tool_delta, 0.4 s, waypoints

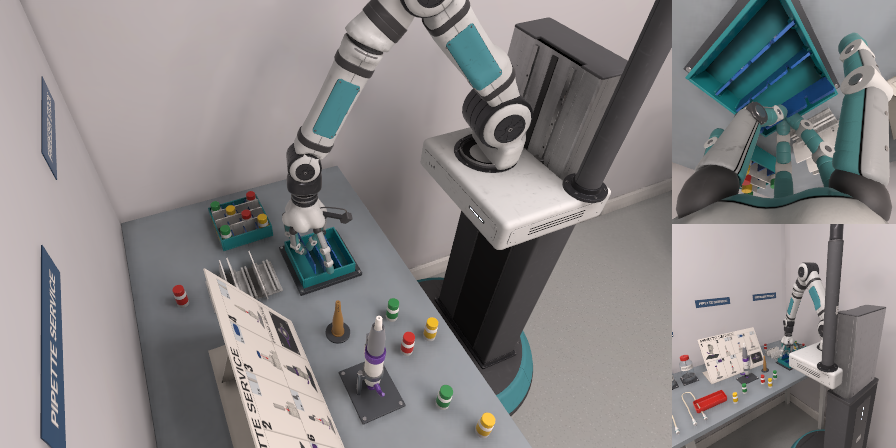R -74 875 791, -3 100 -5, -93 -5 -37, 1, tips 0 -7 146, 89 -29 145, 6 7 147, -6 7 148, -90 -29 145. Base. Camera 947, 0 71 71, 100 0 0

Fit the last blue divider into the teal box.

R502500505499495500499t500506496i500500500m492492493r506493494l500500500 B500500500
